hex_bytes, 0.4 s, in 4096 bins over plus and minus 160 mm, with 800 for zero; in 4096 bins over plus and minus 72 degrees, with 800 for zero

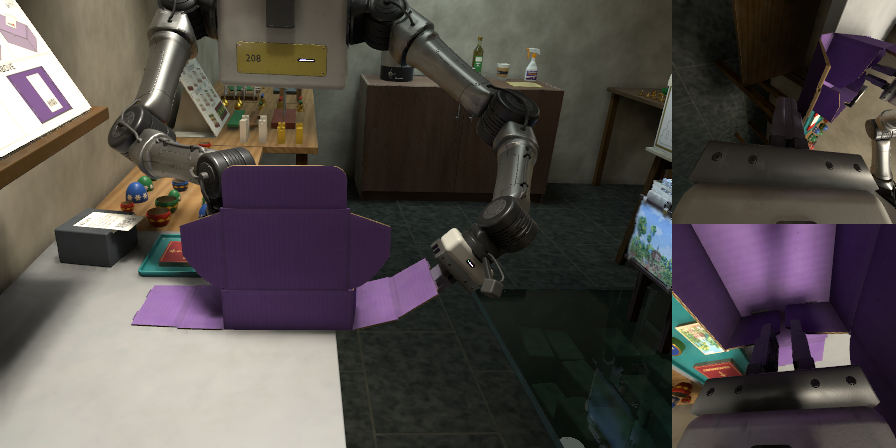R -164 444 852, 0 100 0, 0 0 -100, 19. L 177 470 857, -71 71 -1, -71 -71 -1, 0. Base. Camera 1340, 1 38 92, 100 -4 0

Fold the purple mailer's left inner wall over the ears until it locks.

800800800800800800C90803968799800800800FF1800800800
